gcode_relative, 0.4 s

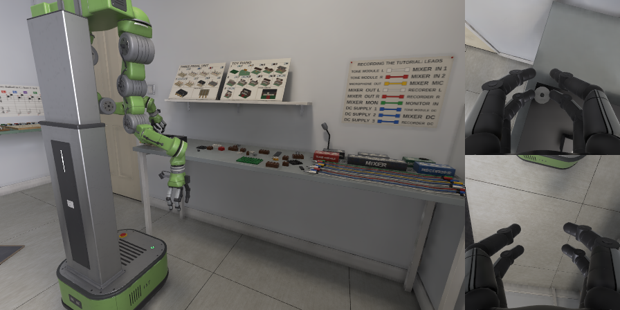R 36 -435 660, 0 0 -100, 98 22 0, 60, tips 18 -38 147, 18 38 147, -18 38 147, -18 -38 147. L 607 204 877, 55 14 -82, 25 -97 0, 19, tips 18 17 147, 18 -17 147, -18 -18 147, -18 18 147. Base. Camera -655 -1023 1107, 88 42 -24, 44 -90 2

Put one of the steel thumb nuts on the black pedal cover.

T2 G91 G1 X0.0 Y-0.1 Z-0.3 A0.0 B0.0 C0.0 S34.4
T2 M100 (thumb) 0.0 7.9 0.0
T2 M100 (index) 0.0 -8.1 0.6
T2 M100 (middle) 0.0 -8.9 1.0
T2 M100 (ring) 0.0 10.0 0.9
